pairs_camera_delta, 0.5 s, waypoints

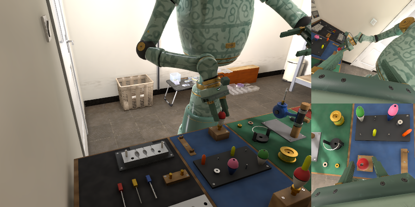R 260 49 798, 30 95 6, -82 28 -50, 50. L 527 -233 782, -98 21 7, -12 -79 60, 110. Base. Camera 1337, -1 -89 -47

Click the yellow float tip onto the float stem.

R: position x=-5 y=-42 z=-45 rotation rx=+0.9 ry=+1.0 rz=+1.4 grip=-14 | L: position x=+0 y=+0 z=+0
